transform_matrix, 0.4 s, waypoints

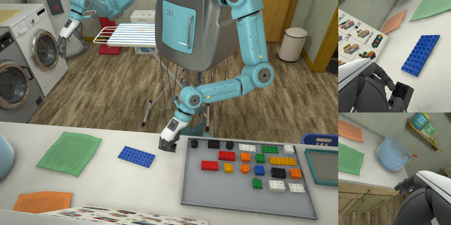R 476 -308 282, 0 0 -100, 100 0 0, 96, tips 15 -12 123, 21 106 124, 4 106 125. L 436 276 58, 0 1 -100, -100 -5 0, 9, tips 19 -30 107, 18 -63 108, 6 -44 64. Base. Camera 823 729 794, -48 -56 -68, -73 68 -5
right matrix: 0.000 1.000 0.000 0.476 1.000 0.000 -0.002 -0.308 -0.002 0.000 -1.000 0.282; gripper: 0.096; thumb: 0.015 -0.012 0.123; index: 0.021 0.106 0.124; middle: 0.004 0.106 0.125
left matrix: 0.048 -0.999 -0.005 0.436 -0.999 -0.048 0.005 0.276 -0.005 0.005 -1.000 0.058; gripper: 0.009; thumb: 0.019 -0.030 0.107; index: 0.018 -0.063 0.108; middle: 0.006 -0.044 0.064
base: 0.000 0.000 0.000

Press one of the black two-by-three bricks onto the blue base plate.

right matrix: -0.001 1.000 0.000 0.476 1.000 0.001 -0.001 -0.308 -0.001 0.000 -1.000 0.282
left matrix: 0.040 -0.999 -0.002 0.507 -0.999 -0.040 0.004 0.197 -0.004 0.002 -1.000 0.050; gripper: 0.000; thumb: 0.018 -0.039 0.103; index: 0.020 -0.052 0.103; middle: 0.006 -0.045 0.063
